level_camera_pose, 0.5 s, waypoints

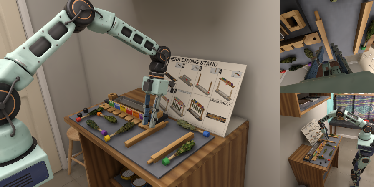R -8 458 852, -25 94 -23, 66 -1 -75, 32. Base. Camera 529, -4 36 93, 100 10 0
R498615463475594477566499425032 B500500500

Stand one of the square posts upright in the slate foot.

R496622461475594477566499425032
